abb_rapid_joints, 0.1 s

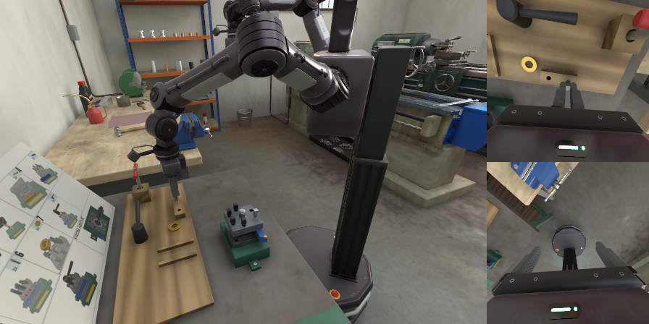R joints 156 3 -124 83 -77 68 157, 444 -19 358, 0 0 -100, 0 -100 0, 110. L joints -38 126 14 91 -60 27 -21, 474 473 68, 0 0 -100, 70 -72 0, 9. Torso joints 692. Base. Camera 60 961 481, 31 -83 -47, -94 -34 -3
T_ROB_R: MoveAbsJ [155.7,2.9,-124.3,83.3,-76.8,67.8,157.0], vmax, fine, tool0;
T_ROB_R: g_MoveTo 110.0;
T_ROB_L: MoveAbsJ [-37.6,125.9,13.9,90.7,-59.8,26.9,-21.1], vmax, fine, tool0;
T_ROB_L: g_MoveTo 8.9;
Set_torso [692.4];
Set_base [0.0,0.0,0.0];

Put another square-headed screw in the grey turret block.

T_ROB_R: MoveAbsJ [155.8,3.1,-124.2,83.4,-76.8,67.7,157.1], vmax, fine, tool0;
T_ROB_L: MoveAbsJ [-32.0,126.5,12.9,91.4,-64.1,29.3,-21.0], vmax, fine, tool0;
T_ROB_L: g_MoveTo 0.0;
